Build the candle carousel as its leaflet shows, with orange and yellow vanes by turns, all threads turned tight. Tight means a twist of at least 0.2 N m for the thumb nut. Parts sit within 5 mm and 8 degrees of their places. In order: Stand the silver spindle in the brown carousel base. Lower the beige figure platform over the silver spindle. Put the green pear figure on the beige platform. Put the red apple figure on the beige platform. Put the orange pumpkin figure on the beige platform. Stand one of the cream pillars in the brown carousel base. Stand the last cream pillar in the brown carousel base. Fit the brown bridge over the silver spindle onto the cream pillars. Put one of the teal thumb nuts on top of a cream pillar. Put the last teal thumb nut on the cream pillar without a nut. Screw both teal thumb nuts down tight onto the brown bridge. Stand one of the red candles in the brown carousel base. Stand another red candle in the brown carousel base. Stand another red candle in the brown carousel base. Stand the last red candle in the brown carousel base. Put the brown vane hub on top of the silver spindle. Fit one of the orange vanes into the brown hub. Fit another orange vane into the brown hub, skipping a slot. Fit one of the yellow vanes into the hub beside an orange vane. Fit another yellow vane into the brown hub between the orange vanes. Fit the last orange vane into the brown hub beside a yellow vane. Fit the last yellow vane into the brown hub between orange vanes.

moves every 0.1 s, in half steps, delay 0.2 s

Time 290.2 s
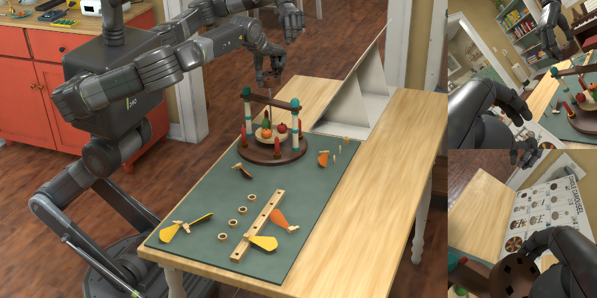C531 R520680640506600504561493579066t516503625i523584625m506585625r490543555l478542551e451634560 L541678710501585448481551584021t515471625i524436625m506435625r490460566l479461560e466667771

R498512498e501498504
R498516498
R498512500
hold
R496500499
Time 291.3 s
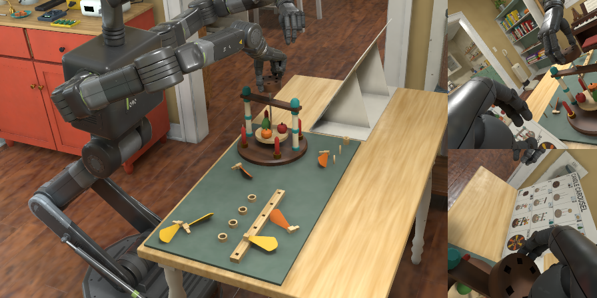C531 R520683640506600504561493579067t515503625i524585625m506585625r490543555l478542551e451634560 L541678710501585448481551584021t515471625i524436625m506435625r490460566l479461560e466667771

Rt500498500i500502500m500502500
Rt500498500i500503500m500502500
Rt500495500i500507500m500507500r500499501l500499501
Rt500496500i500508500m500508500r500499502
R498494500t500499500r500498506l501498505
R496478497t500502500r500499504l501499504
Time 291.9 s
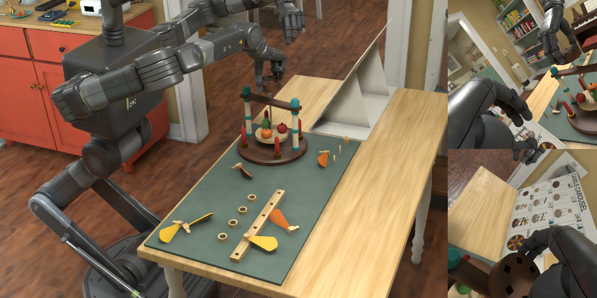C531 R520683640506600504561493579081t515497624i524593625m506592626r490542557l478541551e451634560 L541678710501585448481551584021t515471625i524436625m506435625r490460566l479461560e466667771

R494458497r500499507l501498504
R494448497r500499505l501499503
R494452497r500499503
R496470497r500500502l500500502
R496488499
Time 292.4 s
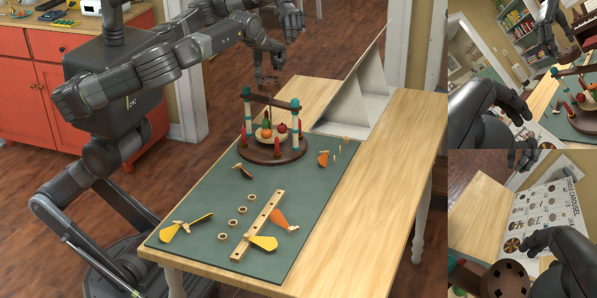C531 R519674640506600504561493579081t515499624i524595625m506595626r490540565l479539558e450631560 L541678710502585448481551584021t515471625i524436625m506435625r490460566l479461560e466667771

hold
Rl500501501
hold
Rt500499500i499502500m499494499
Rt500496500i496505500m498473491
Rt500492499i493508499m499458474
Rt500491499i493508499m500462458
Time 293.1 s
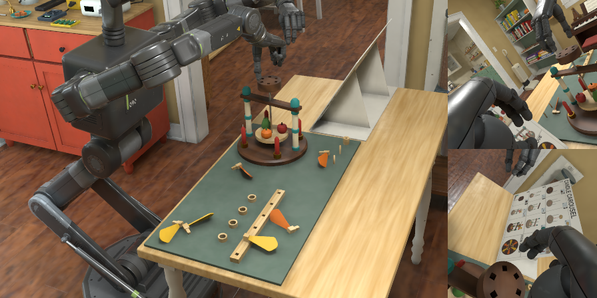C531 R519673640506600504561493579079t515497624i522598625m505584623r490540566l478539560e450631560 L541678710501585448481551584021t515471625i524436625m506435625r490460566l479461560e466667771

Rm501478461
Rm500492479
Rm501498493
Rm500499497
Rt500502501i500499500
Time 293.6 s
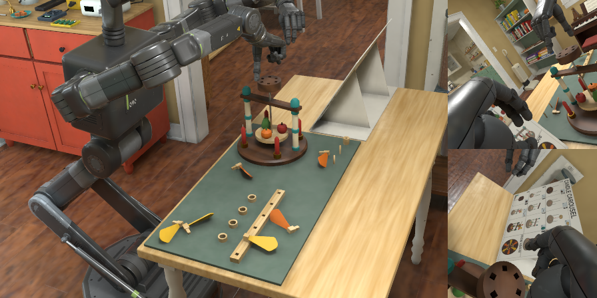C531 R519673640506600504561493579071t515488623i516604624m506544576r490540566l478539560e450631560 L541678710501585448481551584021t515471625i524436625m506435625r490460566l479461560e466667771

R503502493500502500500t500510501i500494501
R512510482502504498500t500515501i499490501
R520520467505512495500i499491500e495506485
R529528455507518493500e490506478
R537536446510526490500
R539546446512534488500t500502498i500495499
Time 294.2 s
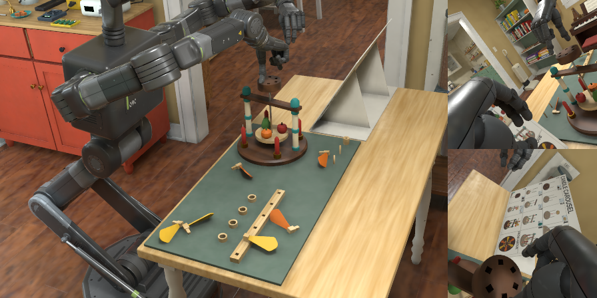C531 R523676635508599506566490575048t515504627i515590627m506543575r490540566l478539560e449633557 L541679710501585448481551584021t515471625i524436625m506435625r490460566l479461560e466667771

R536550448517538487500t500508499i500492499
R532550451519540485500t500512500i500491500
R527550456519538487500t500512500i500489500
R519546465518532491500t500510500i500488500e501506496
R516548470518530491500t500509500i500493500e510560469
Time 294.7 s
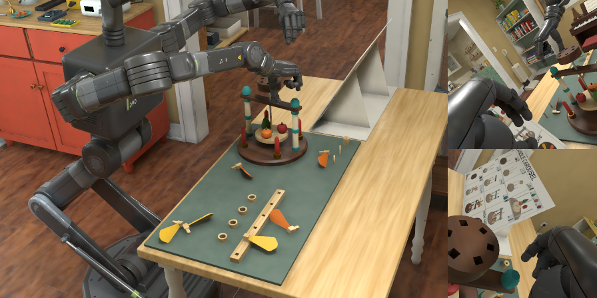C531 R533688623521597514583475551036t515511624i515582625m506543575r490540566l478539560e445632552 L541678710501585448481551584021t515471625i524436625m506435625r490460566l479461560e466667771

R518554469520534490500t500507500i500494500e510608449
R523558466525540488500t500501500i500494499m500500499
R523564466526540491500t500499500i500497500m501500500
R522564470528538491500t500501500i500497500
R522570472528536491500t501509498i501492498m500500499r500500498l501500499
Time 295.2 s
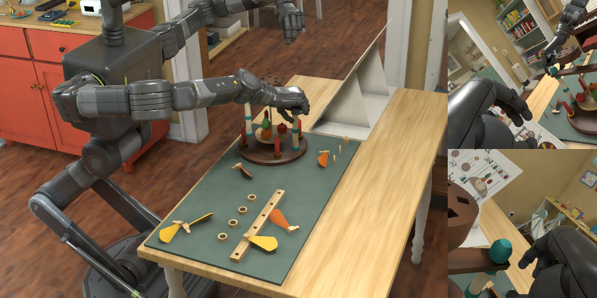C531 R539702615534591523591462517017t515524624i515569626m506543574r490540566l478539560e446650544 L541679710501585448481551584021t515471625i524436625m506435625r490460566l479461560e466667771

R523574474526532493500t500501500i500499500m499500500r500499500l501500500e497614506
R526572481522526494500t500499500i500503500e499594516
R525564488517520495500r500500501e501578525
R519550495513514496500e503560525
R514532501509510498500
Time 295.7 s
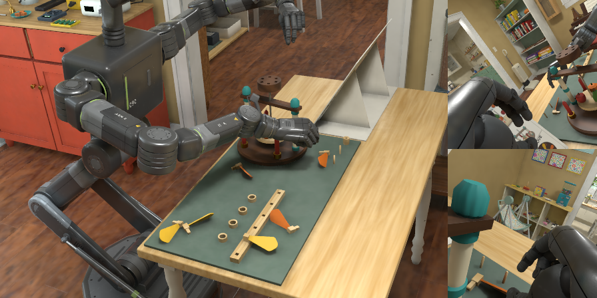C531 R547723608548582532587457477015t515525624i516567625m506543574r490540566l479539559e446685544 L541678710502585448481551584021t515471625i524436625m506435625r490460566l479461560e466667771

R507514503
hold
hold
R496498499
R498500500
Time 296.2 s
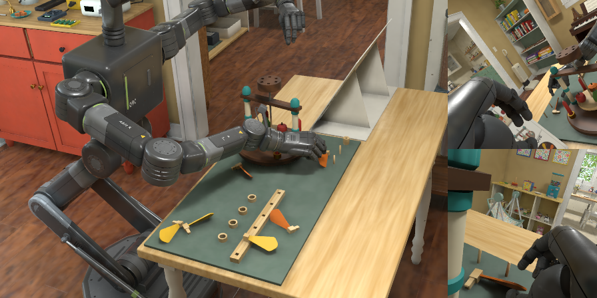C531 R551729608551579533585457470016t515525624i516568625m506543574r490540566l479539560e446690547 L541678710501585448481551584021t515471625i524436625m506435625r490460566l479461560e466667771

R506510503
R513520509t500502500i500499500
R516524513t500504500i500497500
R514522511
R507512505t500503500i500496500
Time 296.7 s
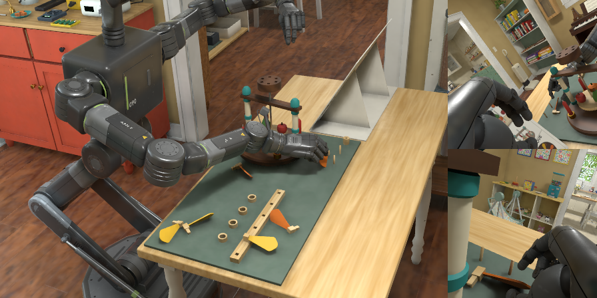C531 R553733610551579533585458470014t515527624i516567625m506543574r490540566l479539560e448693550 L541678710501585448481551584021t515471625i524436625m506435625r490460566l479461560e466667771

Rt500503500
Ri500496500
Rt500503500i500496500
R498498500t500503500i500496500
Ri500496500
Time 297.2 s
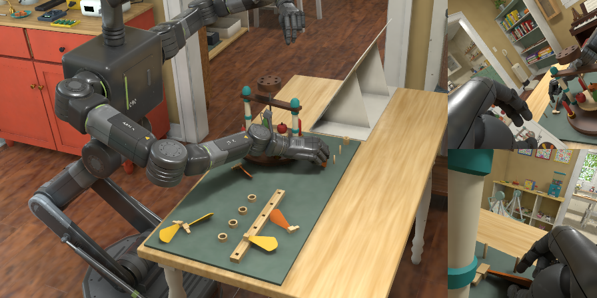C531 R554735610551579533585457470006t515531624i516562625m506543574r490540566l479539560e449694552 L541678710502585448481551584021t515471625i524436625m506435625r490460566l479461560e466667771

Rt499503500i500496500
Rt499503500i500496500
Rt499503500i500495500
Rt500503500i500495500
Rt500503501i500495500
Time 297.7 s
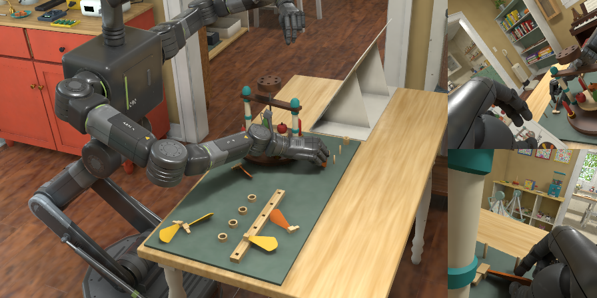C531 R554735610551579533585457470000t515536624i516556626m506543574r490540566l479539560e449694552 L541678710501585448481551584021t515471625i524436625m506435625r490460566l479461560e466667771

Rt500504500
Rt501503499i501495498
R498496500t501511496i502487495m501500498r500500498l500500498
R498480500t502519492i504480491m501500497r500500497
R498462500t502522491i504478490m500500497r500500497l500500497e507472493
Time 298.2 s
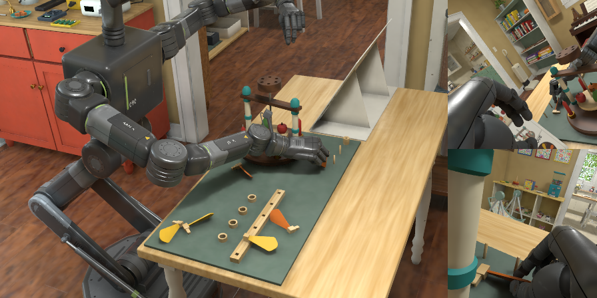C531 R554735610551579533585457470000t515538624i517552625m506543573r490540566l479539559e449694552 L541678710501585448481551584021t515471625i524436625m506435625r490460566l479461560e466667771

R498454498t503521491m500500497r500500497e508466491
R496458499m500500497r500500497l501500498e505470493
R496474499m500500497r500500497l501501498
R498490500i504478489m500500497r500500497l500501498
R498498498
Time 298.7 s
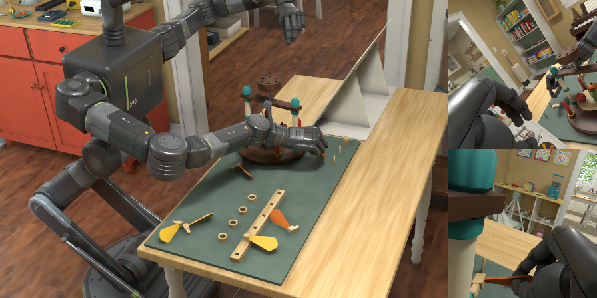C531 R554726611551579533585457470000t514540624i517551625m506543568r490540561l479540555e450688550 L541678710502585448481551584021t515471625i524436625m506435625r490460566l479461560e466667771

Rm500500497r500501497l500500498
hold
Rm500501498l500501498 Lt500504501i500494502m499503497
Lt500517502i498480503m499515485
Rm500501498r499501499l500501499 Lt500530501i497468501m499520468
Lt500534497i494468496m500516458
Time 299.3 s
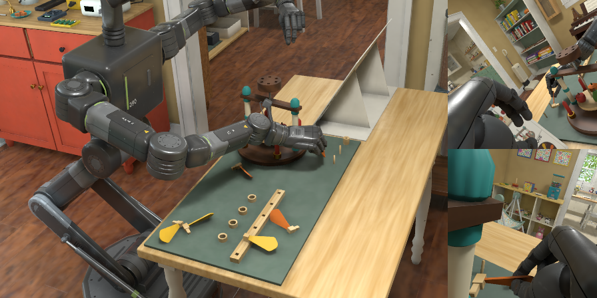C531 R554726610551579533585457470000t514539624i517551625m506544564r491541557l478541552e450688550 L541678710501585448481551584024t515474625i524431627m506438623r490460566l479461560e466667771

Lt500524496i494480495
Rt504521491r500502499l500500499 Lt500513497i495491497
Lm501500495
Lm500499496
Lt500496501i499501500
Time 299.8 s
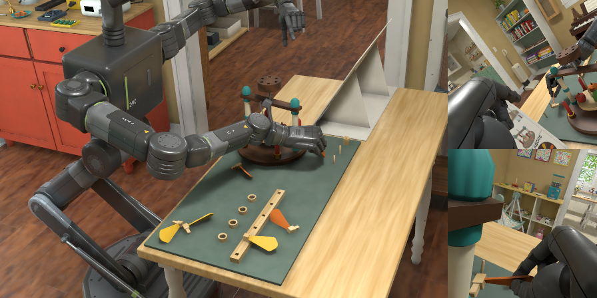C531 R554726610551579533585457470000t514539624i517551625m506545563r490543556l478542551e450688550 L541678710501585448481551584070t515512623i516396625m506458578r490460566l479461560e466667771

R498486500500498498500 L500496492500498502500t500489501i500507501
R498468502499496496500 L503494482501496506500t500487501i500511501
R495444503494492491500 L508494469501494515500t500487500i500514500
R492424509490488486500e501460486 L512494458500492522500t500488500i500513500
R491410517487482481500e501452486 L514492450502488531500t500487500i500513500
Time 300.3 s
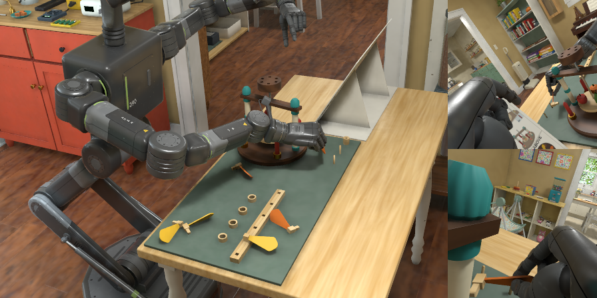C531 R554720611553578533585454474000t514539624i517551625m506545563r490543556l478542551e449685548 L542678707498586448476550583051t515498624i515408625m506457575r490460566l479461560e468667770

R487406524484476477500e499454485 L516492446503484537500t500486500i500514500
R484406530481474474500 L516492446504480542500t500488500i500513500
R483410534479474472500 L516494446508480546500t500490500i500512500
R480412539477474469500t505521491i504479490 L516494448509480549500t500492500i500504500
R479420545475474471500e502464500 L516494450511480547500t500493500i500504500
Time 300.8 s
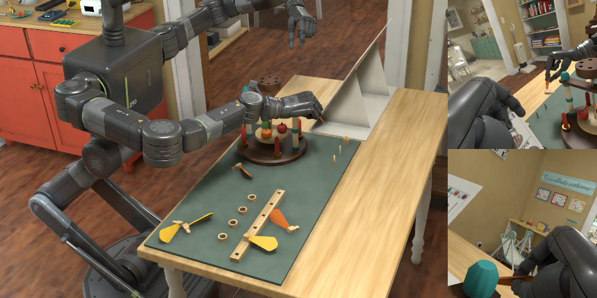C531 R552696618562571533575434499000t514539624i517551625m506545562r490543556l478542551e449674544 L547677693475583449448533579022t515479624i515428625m506457574r490460566l479461560e479665764

R476424552477476471500e507460507 L513494452513480547500t500497500i500504500
R472428564477478471500e512464514 L513496452513482547500t500500499i500501500
R471438568478482476500 L511498451515482548500t501493498i501508498m500500499r500500499l500499499
R470450570483484481500 L512498449517484548500t500499500i500502500m500499500r500501500
R474462562487488485500 L512496447519484548500t500494499i500507499m500500499r500500499e551474445
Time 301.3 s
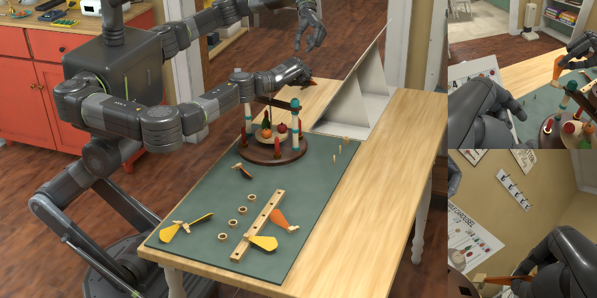C531 R546677633572561532554421529000t515540624i517551625m506545562r490543556l478542551e451664546 L550676680449571452429496570013t515473624i516433625m506457574r490460566l478461560e491663754

R479476547492494490500 L510498445520486546500t501488497i501513497m500500497r500500497l501500498
R487488526497498495500 L508496445520488543500t500503501i499498501m500500501r500500501l501501501
R491492513 L505500442522490543500t500506502
L501502443520492536500t499508502i499491502r500500502
L496504448515494527500
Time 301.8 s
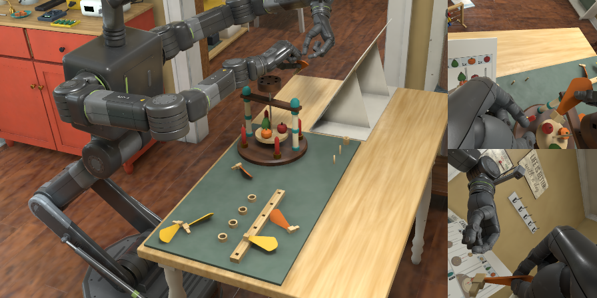C531 R542671644575558532546419538000t515540624i517551625m506545562r490543556l478542551e454661551 L553676666427553456432453556008t515470624i515437625m506457574r490460566l479461560e504657738

L491506460510496520500
R496498499 L487506473508498514500
L488504486505498507500
L493500495
L496498499500500500500
